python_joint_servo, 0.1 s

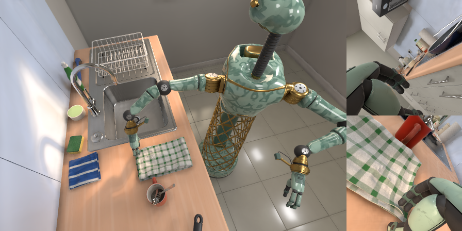R joints 110 74 29 44 -14 -52 -77, 383 -508 917, 0 0 -100, 96 27 0, 30, tips 13 18 104, 17 61 105, 3 61 105. L joints 82 63 77 121 -3 50 -83, 494 178 987, 57 -10 -82, -82 7 -57, 40, tips 13 -13 105, 18 -66 105, 4 -66 105. Torso joints 719. Camera 691 -212 1771, -54 -16 -83, -22 98 -4
right.servo_j([1.923, 1.283, 0.507, 0.766, -0.245, -0.902, -1.343])
right.gripper.move(0.030)
right.move_thumb(0.013, 0.018, 0.104)
right.move_index(0.017, 0.061, 0.105)
right.move_middle(0.003, 0.061, 0.105)
left.servo_j([1.431, 1.105, 1.352, 2.107, -0.047, 0.872, -1.441])
left.gripper.move(0.040)
left.move_thumb(0.013, -0.013, 0.105)
left.move_index(0.018, -0.066, 0.105)
left.move_middle(0.004, -0.066, 0.105)
torso.move(0.719)

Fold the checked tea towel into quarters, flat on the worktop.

right.servo_j([1.945, 1.291, 0.498, 0.778, -0.262, -0.900, -1.334])
right.move_index(0.017, 0.060, 0.105)
right.move_middle(0.003, 0.060, 0.105)
left.servo_j([1.433, 1.105, 1.352, 2.109, -0.045, 0.874, -1.442])
